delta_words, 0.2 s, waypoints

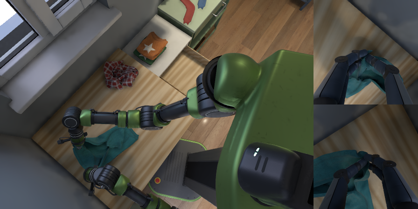R -393 1043 101, -36 93 -9, -42 -8 91, 0, tips 0 -6 145, 12 4 147, -12 5 147. L -273 1039 -66, -16 98 -8, -98 -15 15, 0, tips 0 7 145, 12 -4 146, -12 -5 147. Base. Camera 1918, 3 96 28, 100 -3 0

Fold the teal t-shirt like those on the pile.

R up 3 away 6 cw 2t500526484i500479489m500478488 L left 4 up 2 away 3 tipleft 1t500475485i500520489m500521489 B500500500
